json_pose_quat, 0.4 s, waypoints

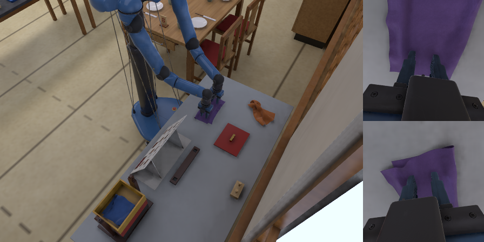R 550 -133 25, 1 0 -100, -100 1 -1, 29. L 548 28 24, 0 0 -100, -100 1 0, 30. Base. Camera 1024 -1156 1531, -32 48 -82, 84 55 0
{"right": {"position": [0.550, -0.133, 0.025], "rotation": [0.003, -0.705, 0.710, -0.002], "gripper": 0.029}, "left": {"position": [0.548, 0.028, 0.024], "rotation": [0.001, 0.704, -0.710, -0.002], "gripper": 0.030}, "base": [0.000, 0.000, 0.000]}

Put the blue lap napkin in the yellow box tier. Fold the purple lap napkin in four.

{"right": {"position": [0.549, -0.131, 0.015], "gripper": 0.028}, "left": {"position": [0.546, 0.026, 0.016]}}
